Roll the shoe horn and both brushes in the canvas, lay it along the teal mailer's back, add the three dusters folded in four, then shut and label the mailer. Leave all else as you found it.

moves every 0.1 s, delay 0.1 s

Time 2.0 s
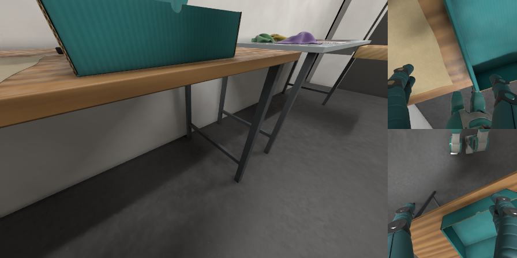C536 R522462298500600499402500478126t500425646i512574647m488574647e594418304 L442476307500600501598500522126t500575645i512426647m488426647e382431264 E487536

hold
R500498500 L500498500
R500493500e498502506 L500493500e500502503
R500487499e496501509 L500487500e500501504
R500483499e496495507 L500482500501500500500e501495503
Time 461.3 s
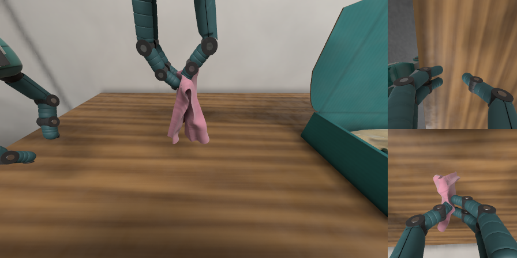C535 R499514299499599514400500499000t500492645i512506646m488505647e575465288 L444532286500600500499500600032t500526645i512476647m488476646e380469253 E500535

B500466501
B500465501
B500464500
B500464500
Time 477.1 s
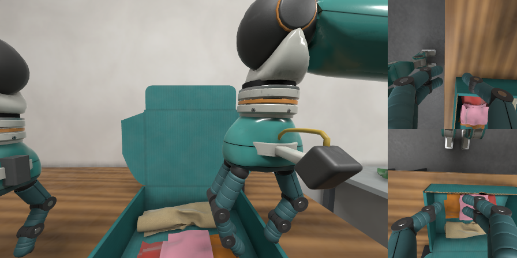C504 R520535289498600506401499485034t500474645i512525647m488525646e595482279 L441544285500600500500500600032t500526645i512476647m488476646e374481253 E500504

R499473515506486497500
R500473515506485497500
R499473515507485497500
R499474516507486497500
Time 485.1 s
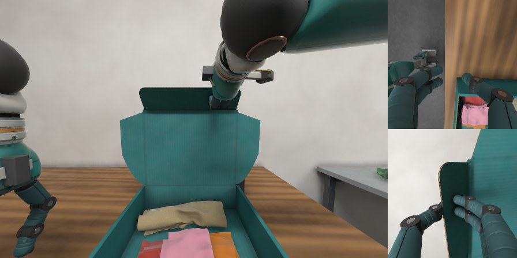C504 R517485339500508600499600492007t500486645i512510646m488511646e589467281 L441544285500600500500500600032t500526645i512476647m488476646e374481253 E500504

R500507499506500499500t500509497m500498499
R500505500t500507497i500498499
Rt500506498
Rt500505498i500499500m500499500
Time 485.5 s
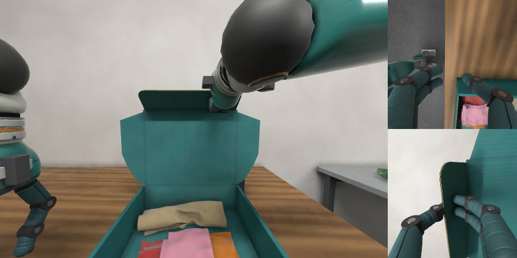C504 R517486338500503600500600497006t500487645i512510646m488511646e589469281 L441543285500600500500500600032t500526645i512476647m488476646e374481253 E500504

hold
Rt500504499
R500504501500501499500t500501500i500499500m500499500
R500506501t500499500i500501500m500501500
R500509500t500499500i500503500m500502500
R500510499t500500499m500503500
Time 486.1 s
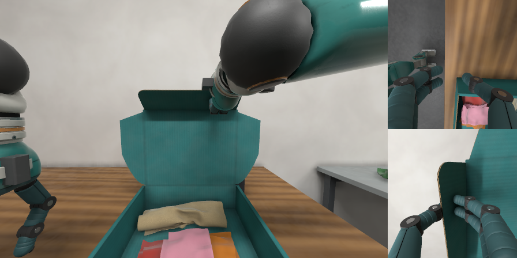C504 R517487338501502600500600498011t500483646i512511646m488511646e589470282 L441543285500600500500500600032t500526645i512476647m488476646e374481253 E500504

R500512498
R500514498499501499500
R500514498t500506498
R500514498t500507498
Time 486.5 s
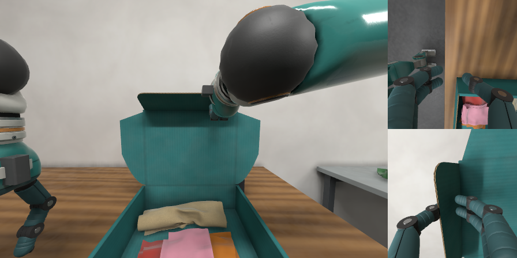C504 R517491336501502600500600498016t500480646i512513646m488513646e588472282 L441543285500600500500500600032t500526645i512476647m488476646e374481253 E500504

R500515499t500508498
R500515501t500509498
R500514502t500510497
R500515502t500510497
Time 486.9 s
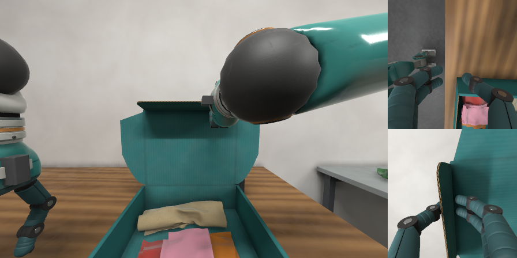C504 R517496336501502600500600498014t500482646i512513646m488514646e587475283 L441543285500600500500500600032t500526645i512476647m488476646e374481253 E500504

R500515503t500510497
R500514504t500509497e497504501
R500513505t500508497
R500513505t500507497
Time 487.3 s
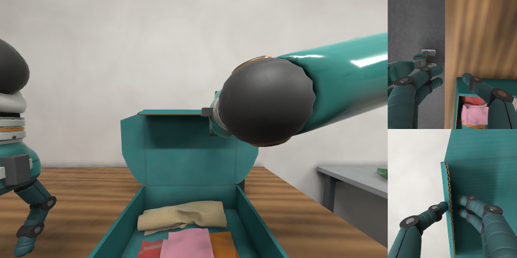C504 R517500337501502600500600498011t500486645i512513646m488514646e587477283 L441543285500600500500500600032t500526645i512476647m488476646e374481253 E500504

R500512505
R500511505
R500510505
R500508504
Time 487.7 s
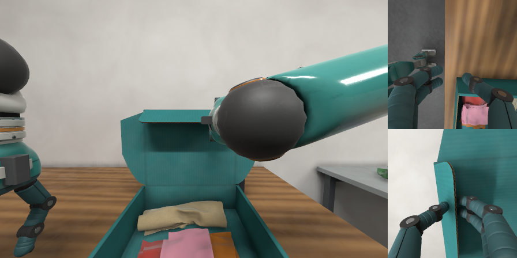C504 R517503338501502600500600498010t500486645i512513646m488514646e586479283 L441543285500600500500500600032t500526645i512476647m488476646e374481253 E500504

hold
Rt500505498
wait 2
R500503501t500496498i500509500m500508500
R500503500t500484499i500518500m500517500
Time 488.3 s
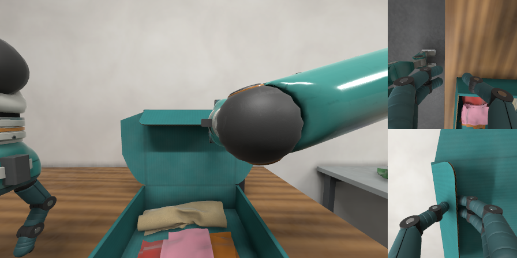C504 R517504338501502600500600498010t500486645i512513646m488514646e586479283 L441543285500600500500500600032t500526645i512476647m488476646e374481253 E500504

R500502499t500478499i500520500m500520500
R500500498t500480499
R500499498t500486499i500508500m500508500
R501499498
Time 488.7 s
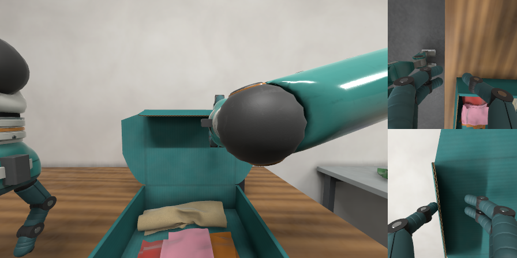C504 R517504337501502600500600498054t500461644i512532646m488532646e586479283 L441543285500600500500500600032t500526645i512476647m488476646e374481253 E500504

R500499498t500498500
R500499498t500501501
Rt500504501
Rt500506501
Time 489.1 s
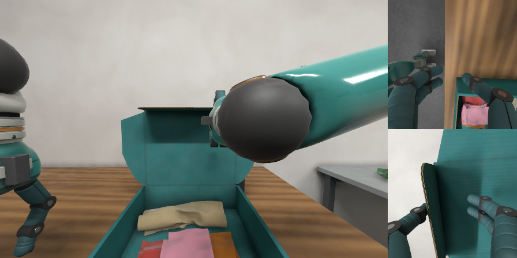C504 R517503336501503600501600497061t500456644i512534646m488534646e586479283 L441543285500600500500500600032t500526645i512476647m488476646e374481253 E500504

Rt500507501
Rt500508501
Rt500508501
Rt500508501
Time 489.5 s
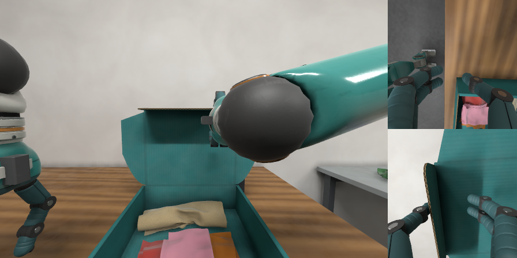C504 R517503336502503600501600497057t500460645i512534646m488534646e586479283 L441543285500600500500500600032t500526645i512476647m488476646e374481253 E500504

Rt500507500
Rt500507500
hold
hold
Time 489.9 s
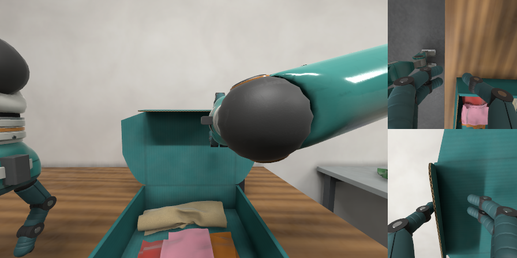C504 R517503336502502600501600497053t500464646i512534646m488534646e586479283 L441543285500600500500500600032t500526645i512476647m488476646e374481253 E500504

hold
hold
R500499501t500503499
R500497501
